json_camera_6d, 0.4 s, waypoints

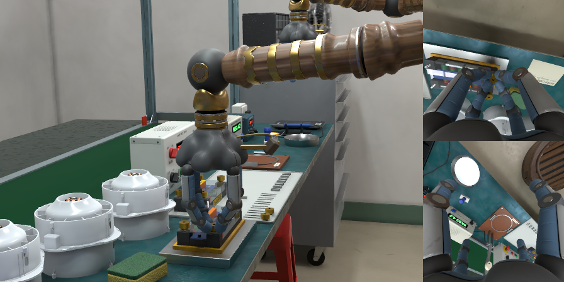R 299 -227 1976, 3 98 19, -32 18 -93, 195, tips 0 -110 179, 109 0 179, 0 109 179, -109 0 179. L 4 152 1087, 3 98 19, 63 13 -76, 15, tips 0 17 178, 18 0 178, 0 -17 179, -16 0 179. Base. Camera 426, -3 -98 -18
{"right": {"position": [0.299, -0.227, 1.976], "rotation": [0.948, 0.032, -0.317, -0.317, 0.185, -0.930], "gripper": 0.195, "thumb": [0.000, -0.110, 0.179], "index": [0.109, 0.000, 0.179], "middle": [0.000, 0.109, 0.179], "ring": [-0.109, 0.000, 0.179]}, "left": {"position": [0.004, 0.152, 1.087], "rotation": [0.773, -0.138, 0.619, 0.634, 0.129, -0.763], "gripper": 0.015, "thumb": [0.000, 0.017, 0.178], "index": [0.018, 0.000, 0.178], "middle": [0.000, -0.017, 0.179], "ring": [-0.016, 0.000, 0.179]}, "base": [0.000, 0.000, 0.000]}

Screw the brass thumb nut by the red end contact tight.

{"right": {"position": [0.299, -0.227, 1.976], "rotation": [0.948, 0.033, -0.317, -0.317, 0.185, -0.930], "gripper": 0.195, "thumb": [0.000, -0.110, 0.179], "index": [0.109, 0.000, 0.179], "middle": [0.000, 0.109, 0.179], "ring": [-0.109, 0.000, 0.179]}, "left": {"position": [0.005, 0.152, 1.087], "rotation": [0.987, -0.061, 0.151, 0.160, 0.179, -0.971], "gripper": 0.000, "thumb": [0.000, 0.010, 0.174], "index": [0.005, 0.002, 0.171], "middle": [0.003, -0.003, 0.171], "ring": [-0.003, -0.002, 0.171]}, "base": [0.000, 0.000, 0.000]}
